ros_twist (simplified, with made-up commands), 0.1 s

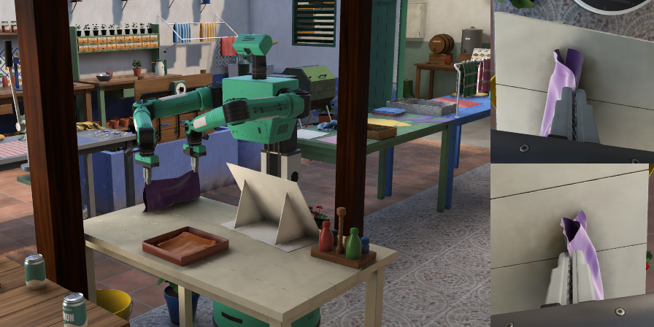R 666 -141 151, -1 -3 -100, -3 -100 3, 2. L 382 -130 151, 0 -1 -100, 4 100 -1, 2. Base. Camera 2433 1944 887, -74 -63 -24, -65 76 -1

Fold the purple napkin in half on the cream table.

right_twist: {linear: {x: 0.002, y: 0.072, z: -0.056}, angular: {x: -0.09, y: -0.02, z: 0.00}}
right_gripper: {position: 0.006}
left_twist: {linear: {x: -0.002, y: 0.076, z: -0.051}, angular: {x: -0.08, y: 0.04, z: 0.00}}
left_gripper: {position: 0.000}
cmd_vel: {linear: {x: 0.000, y: 0.000}, angular: {z: 0.00}}
